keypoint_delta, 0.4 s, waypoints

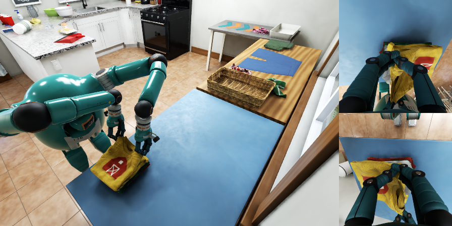R -291 663 561, -13 97 -18, 58 22 79, 0, tips 0 -4 146, 12 -1 146, -12 5 148. L -144 660 471, -12 98 -18, -58 -21 -79, 0, tips 0 3 146, 12 1 146, -12 -6 147. Base. Camera 1574, -2 66 75, 100 3 0

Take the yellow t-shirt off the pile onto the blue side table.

R452396449530505503530502503t500526484i500483490m500475487 L452398446531504502531500503t500474483i500518489m500522488 B500500500
